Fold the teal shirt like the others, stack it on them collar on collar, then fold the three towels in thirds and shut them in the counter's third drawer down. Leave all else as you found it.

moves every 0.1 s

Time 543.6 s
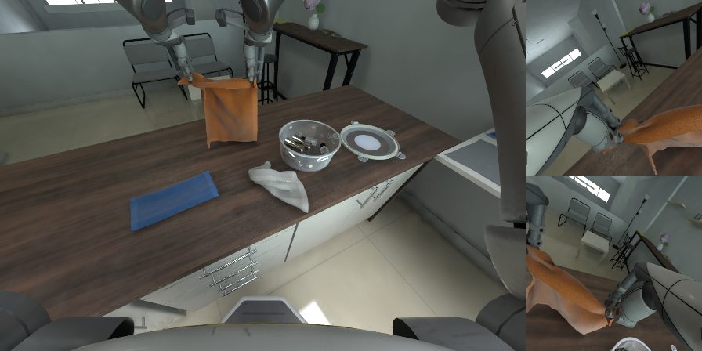C549 R490554407491599508497492600000t517540634i525554636m504552635r489551631e563495322 L439553409506599510521508403000t516462635i525446636m508445637r489449631e396492306 E500549

R490462498t506541478 L487461495500496500500t506454476
R490461498t506541478 L487461494500495500500t506454476
R489461498t506541478 L488461494500495500500t506454476e503490493
R489462497t506541478 L488462494499496500500t506454476e504490494
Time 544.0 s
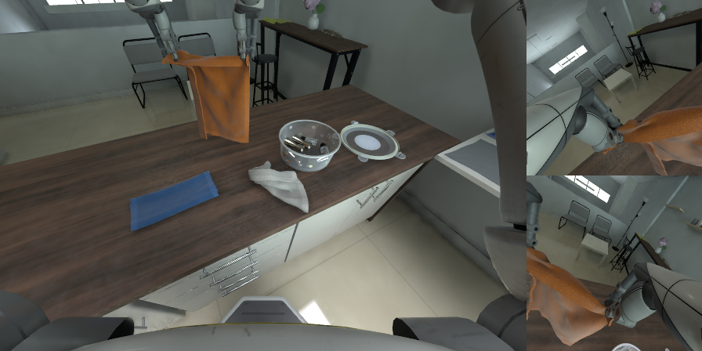C549 R485537407491599507497492600000t517540634i525554636m504552635r489551631e558491320 L433537407506599510528508404000t516462635i525446636m508445637r489449631e395488301 E500549

R493470497t506541478 L491469495499497501500t506454476
R497485498t506541478 L495484497t506454476
Rt506541478 Lt506454476
Rt506541478 L501500500500500500500t506454476
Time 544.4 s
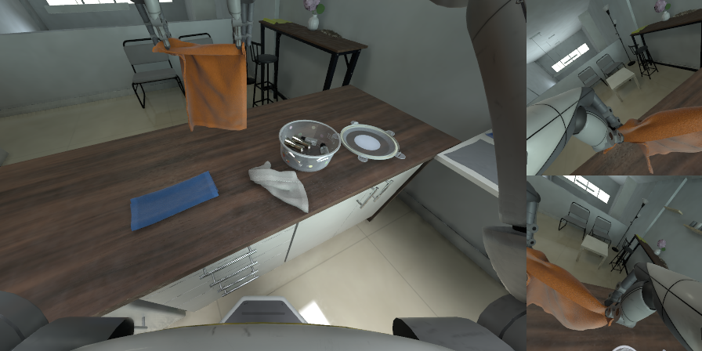C549 R483532407491599508497492600000t517540634i526554636m504552635r489551631e554490319 L431532407505599510529508405000t516462635i525446636m508445637r489449631e395485299 E500549

Rt506541478 Lt506454476
Rt506541478 L501499498t506454476
Rt506541478 Lt506454476
Rt506541478 Lt506454476
